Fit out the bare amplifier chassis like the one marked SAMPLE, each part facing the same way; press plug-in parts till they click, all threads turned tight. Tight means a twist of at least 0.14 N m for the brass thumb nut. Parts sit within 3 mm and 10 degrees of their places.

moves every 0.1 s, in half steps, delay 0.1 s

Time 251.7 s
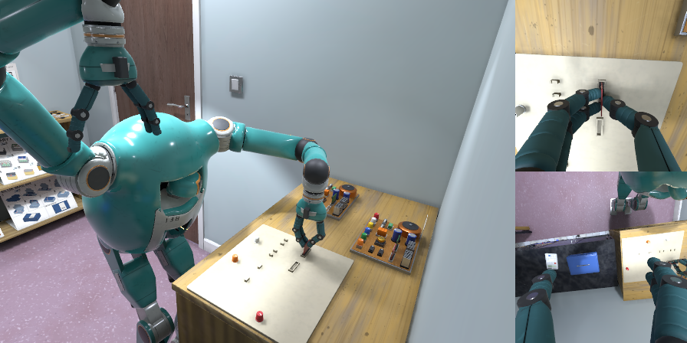C523 R437537386500600500561500579126t500425646i512574647m488574647e373514397 L544637449501600500583499444000t500509646i512493647m488493648e549589522

Lt500481489i500514492m500516491
Lt500481488i500515492m500516491
Lt500480489i500516492m500517491
L504488504i500515493m500517492
L507476513t500481490
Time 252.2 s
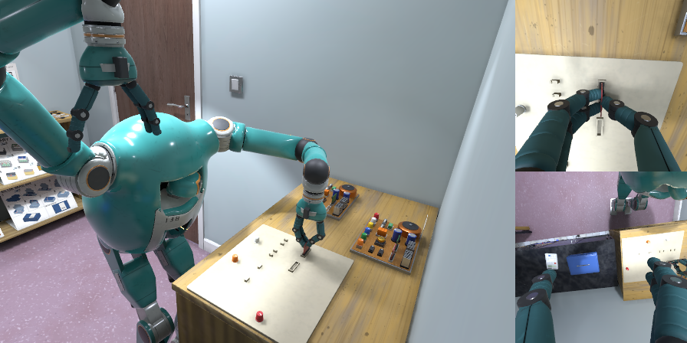C523 R437537386500600500561500579126t500425646i512574647m488574647e373514397 L544637449501600500583500444000t500507644i512494646m488495646e549589522

L516470534500500502500
L527470559502500502500
L542478589502500502500
L552486609502500504500
L555492617
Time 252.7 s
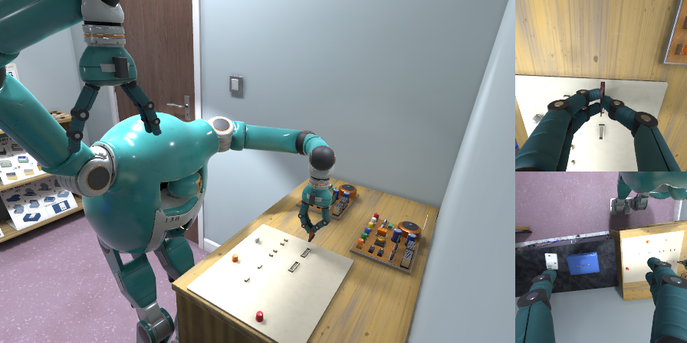C523 R437537386500600500561500579126t500425646i512574647m488574647e373514397 L550630462500600501583501444000t500507645i512494646m488495647e550584535

L555494617504500502500
L555496619504500502500
L555496617502500504500
L550498606502500504500
L544500592504500502500
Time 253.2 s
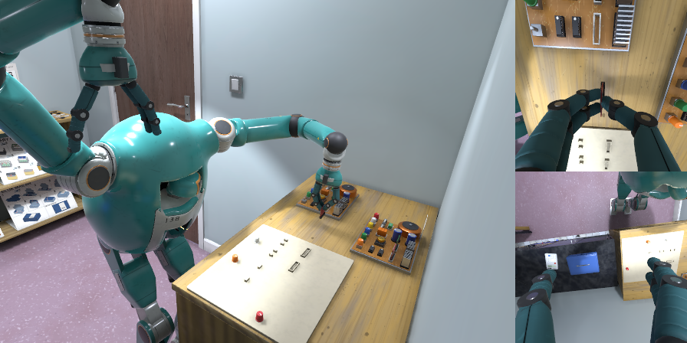C523 R437537386500600500561500579126t500425646i512574647m488574647e373514397 L565628494496600502583504444000t500507645i512494646m488495647e542575562

L534502572
L526504555
L518508538
L511508523
L507508511
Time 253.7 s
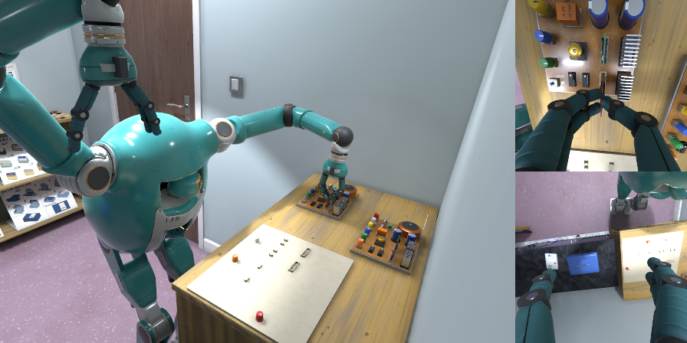C523 R437537386500600500561500579126t500425646i512574647m488574647e373514397 L574629512495600504583506444000t500507645i512494646m488495647e536569572

L504506504
hold
hold
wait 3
L500506502500502502500
L502510504500506504500
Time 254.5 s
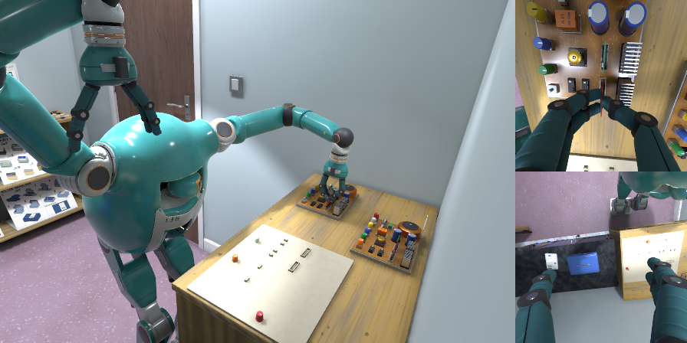C523 R437537386500600500561500579126t500425646i512574647m488574647e373514397 L575630514495600504583506444000t500507645i512494646m488495647e535568573

L502512502
L500512500500502502500
L500510500
L500508500
L500508500
